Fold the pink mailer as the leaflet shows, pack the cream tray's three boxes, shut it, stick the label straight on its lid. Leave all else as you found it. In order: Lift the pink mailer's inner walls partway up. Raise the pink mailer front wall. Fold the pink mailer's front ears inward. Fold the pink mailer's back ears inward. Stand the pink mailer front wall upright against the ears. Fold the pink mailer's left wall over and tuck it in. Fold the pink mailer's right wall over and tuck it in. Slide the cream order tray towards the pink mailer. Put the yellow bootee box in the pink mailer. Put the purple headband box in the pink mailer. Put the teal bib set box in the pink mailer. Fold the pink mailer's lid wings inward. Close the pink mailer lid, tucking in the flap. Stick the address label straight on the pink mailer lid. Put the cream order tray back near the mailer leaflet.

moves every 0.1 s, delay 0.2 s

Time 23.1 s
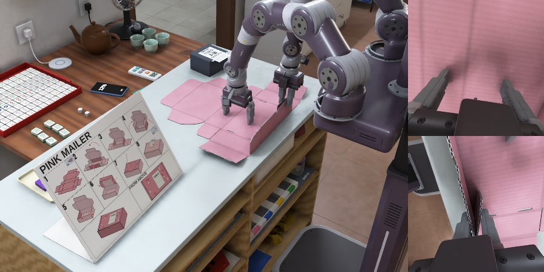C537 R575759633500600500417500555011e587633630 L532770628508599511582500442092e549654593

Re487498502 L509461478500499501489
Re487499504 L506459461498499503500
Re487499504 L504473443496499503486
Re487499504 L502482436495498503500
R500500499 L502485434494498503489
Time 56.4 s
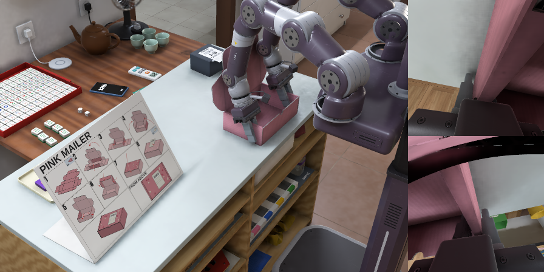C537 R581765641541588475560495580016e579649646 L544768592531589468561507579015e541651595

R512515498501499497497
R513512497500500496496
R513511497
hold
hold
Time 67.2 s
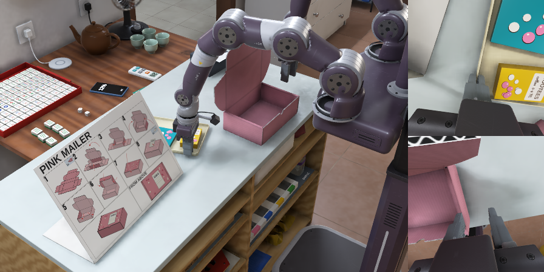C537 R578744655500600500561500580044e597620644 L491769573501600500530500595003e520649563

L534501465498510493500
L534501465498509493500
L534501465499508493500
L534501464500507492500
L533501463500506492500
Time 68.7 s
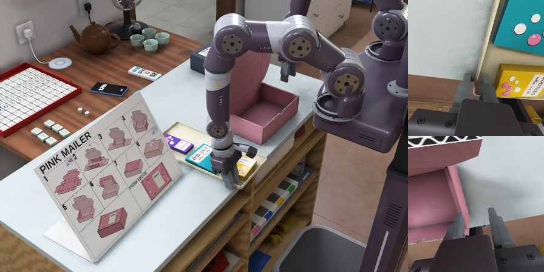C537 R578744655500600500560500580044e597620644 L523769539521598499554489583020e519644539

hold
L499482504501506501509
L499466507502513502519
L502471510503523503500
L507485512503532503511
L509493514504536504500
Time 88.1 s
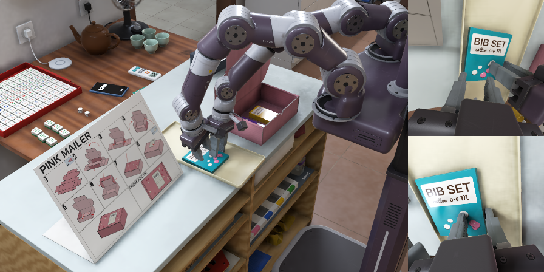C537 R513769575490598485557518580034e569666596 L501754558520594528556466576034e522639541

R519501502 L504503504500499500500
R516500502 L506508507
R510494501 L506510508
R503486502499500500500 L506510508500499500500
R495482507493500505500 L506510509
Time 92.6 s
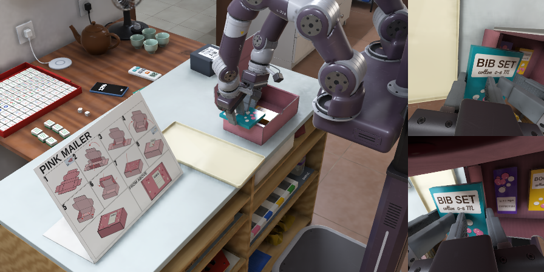C537 R541745609480594473557533575035e587630621 L531744596519595526557468576036e540624569

R533500541e517497528 L536500546
R532501541500501501500e517497528 L536500546
R530501538e517499526 L534499543
R519500523e511500517 L523499528
L510498511
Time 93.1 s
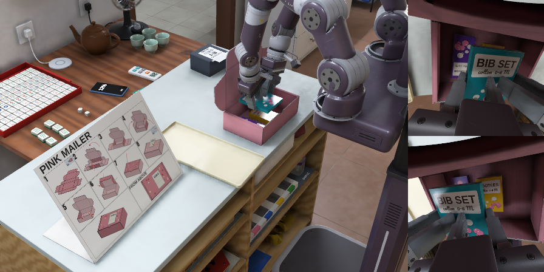C537 R558745632479594473557534575035e597628636 L548745619519595526557468576035e553625584

R499499497
hold
hold
hold
hold
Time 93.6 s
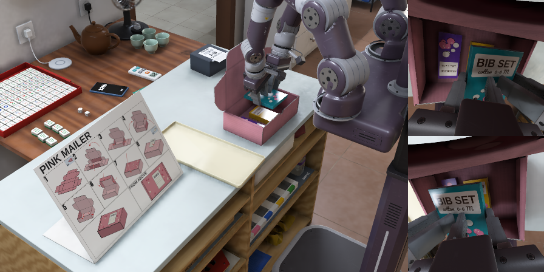C537 R560745634480594474557533575035e598627637 L550745621519595526557467575035e554626586

hold
hold
R496514498 L500514503
R495529499 L498529505
R494535500 L498534505
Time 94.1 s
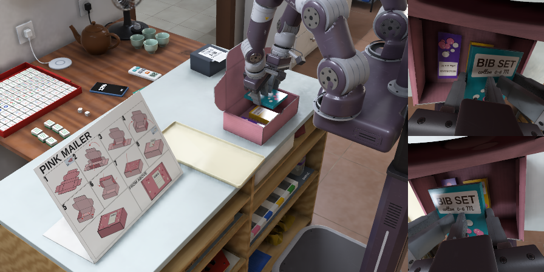C537 R560748634480594474557533575035e597629638 L550747621519595526557467575035e553628586

R495531500 L498531505
R497524498499500501500 L500524503
R498516497 L502516502
R499507497 L503507502
hold
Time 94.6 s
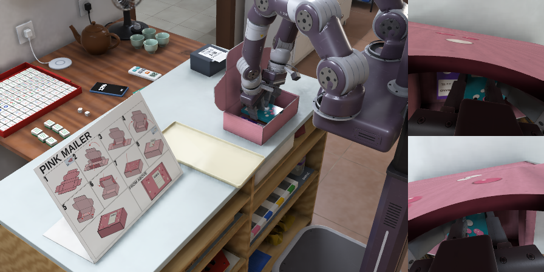C537 R558764635480594474557533575035e592643640 L548763622520594526557467575036e550642590

hold
R501499501 L499499499
R504494505 L496494495
R507471506 L495474493
R510449506500499501500 L497452492501501500496
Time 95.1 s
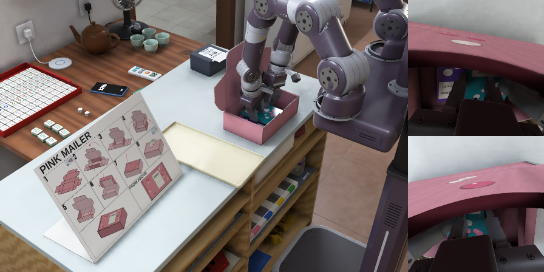C537 R559763636480594473557534575034e593643641 L547762621520594527557467575034e549642589

R517447512502492503500 L497443487500506502500
R524459519503483505500 L496444484498512505490
R524472527505474508500 L494445491497520509500
R521480532506468510497 L493445499497527513491
R520482534507465510500 L492444502496531515500
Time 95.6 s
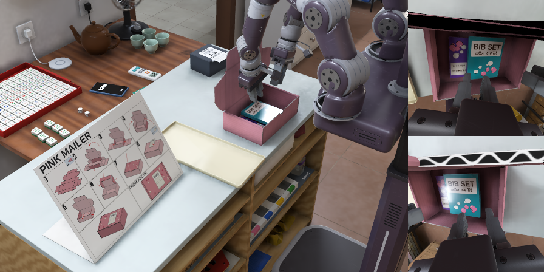C537 R567740645477593472536535587034e606625643 L545735616517596523571472564020e555617579

R520482533508464511500 L491444502495531515489
R520483532508464511500 L490444504495531515500
R519483532508464511500 L490445508496530515500
R512484533508464511500 L488450520497527513500
R502487535508464511500 L484457532497524511500
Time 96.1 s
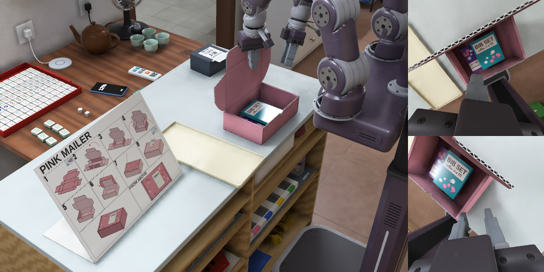C537 R577731663477592468468524592031e616622650 L540705618499599511599499516000e569601570

R482492538507466511500e488512523 L474475539497517508500e501503508
R466495538506469510500e477516527 L468491538498510505500e493510513
R473499524504481506500e482512518 L477500524499505502500e490512515
R489499507 L491500509
R500497498
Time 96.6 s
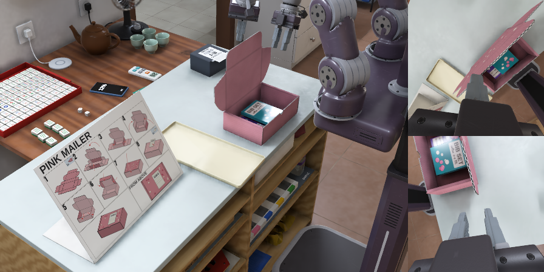C537 R567728681479591464421506561031e611628661 L527694636490599508599511488000e566605578

hold
hold
hold
R498501500 L497501500
R497500498 L497501499
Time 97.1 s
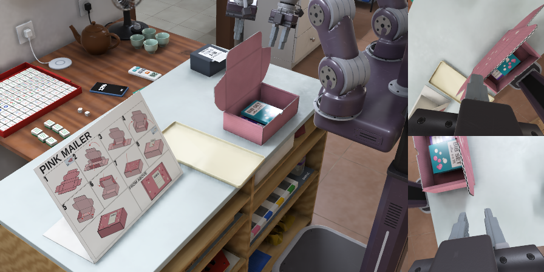C537 R567727681479591465421505561031e611628661 L527694636489599509599512488000e566605578

hold
R500499498
hold
hold
R500499499 L507508492
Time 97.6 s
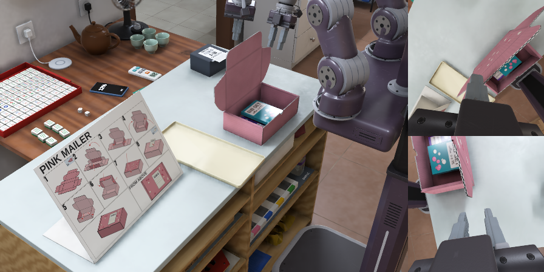C537 R567728681479591465421505561031e610628661 L527694636489599509599512488000e566605578

L514516485
L519513482
L521508481
L522511480
L522515480
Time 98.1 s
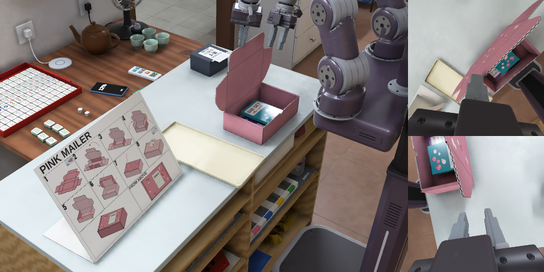C537 R567728681479591465421505561031e610628661 L535698629489599510598513488000e569602574

L524525479
L524536478
L519543482
L513542487
L507538492
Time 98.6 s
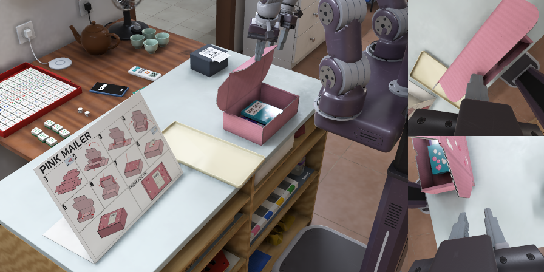C537 R567728681479591465421505561031e610628661 L546710620489599509599512488000e573602573

L503531496
L501518497
L500507498
hold
hold
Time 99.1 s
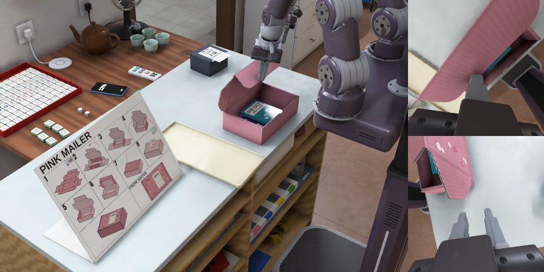C537 R567728681479591465421505561031e610628661 L548723618489599509599512488000e571607579

R500499497 L499494475
R499499495501500501500 L495489453500500500510
R499498493 L476492448502503499507
R499498494 L458499455503507497509
R498499496 L453501470504511495500
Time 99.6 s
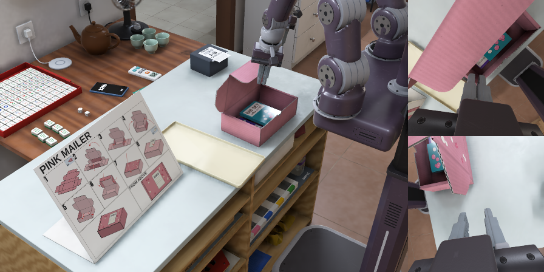C537 R566728680478591465421504561031e610627660 L545720604490599511598511486004e569602569

R499500497501500500500 L457501483506515493500
R500500497 L461501489507516493511
R501499496 L456500489509519492500
R500498496500500501500 L447500487511523490504
R499498495 L451508499511521490500
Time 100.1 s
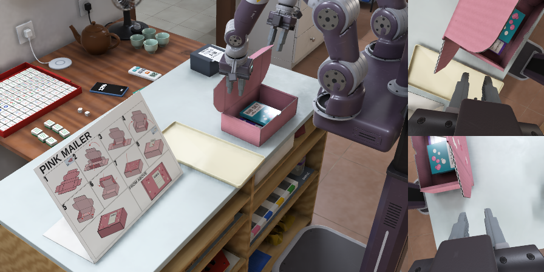C537 R566728678478591466421503561031e610626659 L522721593509597523592501460026e551608560

R498499495501500501500 L466521518508515493500
R500500497 L483519521505508497500
L496508511
hold
hold
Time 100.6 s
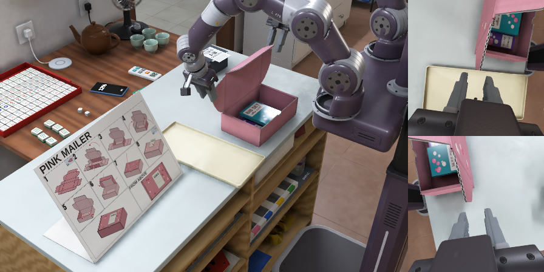C537 R565728676476591467421502561031e611626658 L505727597527591532579498439030e534624561

hold
hold
R487500481501501501495 L511499514501500501496
R477499464502502503487 L521499526502500502488
R483498471 L517499519501500502500
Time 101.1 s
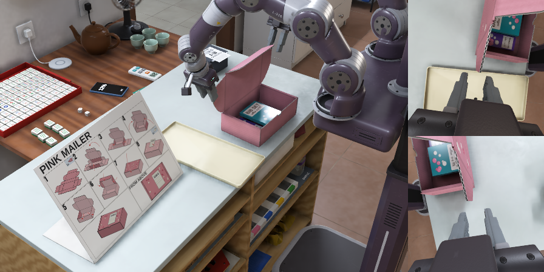C537 R563728673476591468421501561027e610625656 L507727600526591532580499440028e535623562

R495498487500503501482 L509499506501498501482
R502499493499513501500 L506499499501487500500
R506501490499527501500 L510499496501473500500
R507501483499542501500 L517499496501458499500
R507500478498553501500 L523499497501447499500
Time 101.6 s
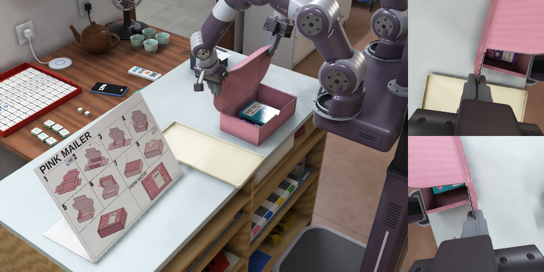C537 R561727664465591478443498582002e611621649 L513727604513591539593502464006e540619563

R505500474498557500500 L526499500501443499500
R501500474498556500500 L525500503500444499500
R496501475497554500500 L522500508501445499500
R493502477497551500500 L521500511502447498500
R492502482498543500500 L516500510502456498500
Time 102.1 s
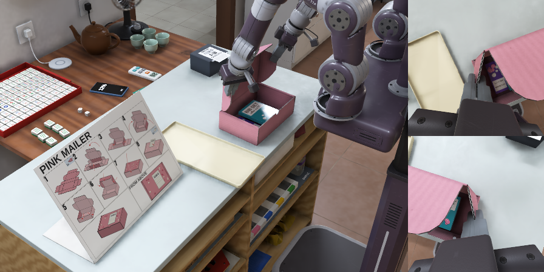C537 R562727653462591519544499590002e618616629 L524727606472591532577501564006e563615562

R494501488499528500510 L510499508501471499510
R503500495500500500500 L505499499500499500506
R513501501500475500506 L503500488500525500511
R523499505500465500500 L501499478500535501500
R529499506501465499500 L499499472500535501500
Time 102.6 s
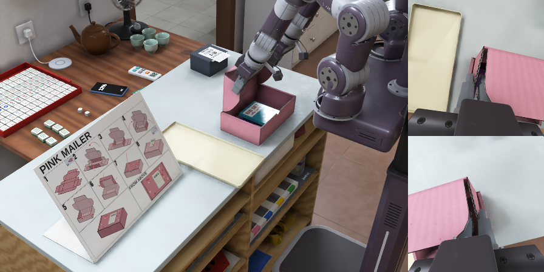C537 R562728650466591524557500582018e617616624 L527727606469591528566500575013e571617561

R530500507501467499506e520498511 L498500469499534500506
R520500519501461499500 L485500475499539500500
R507499537502451500512 L466500486500549501512
R493500542502445499500 L457501500499555501500
R479501537501444498500 L461502514498556501500
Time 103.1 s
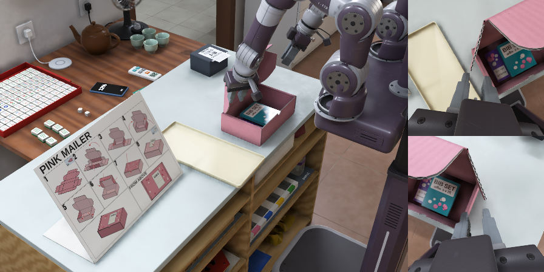C537 R573727662459591491475498597036e624616637 L519727593500590543600501499036e554614554

R481501523501459498500 L475501515498541501500
R493500509501482499500 L491500506499518501500
hold
hold
hold
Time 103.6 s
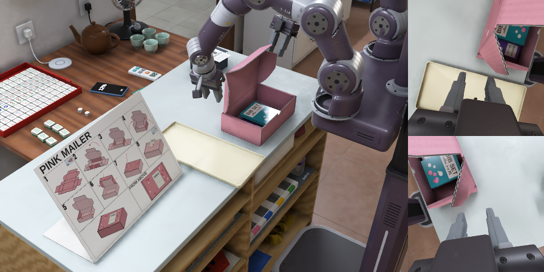C537 R566728670469591473433499574036e615622651 L509727597519591537588501452036e540621558

R499501500
R499501501
L500500501
R502499499
hold
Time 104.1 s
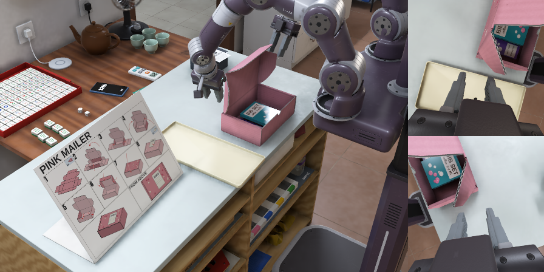C537 R566728670469591474433499574036e614623651 L509728598518591537588501453036e539621559

hold
R500500500
R497501500501497501503 L501500501500502501506
R488502500503487503500 L504502505502508504500
R479504498505480505507 L508504510504513506508
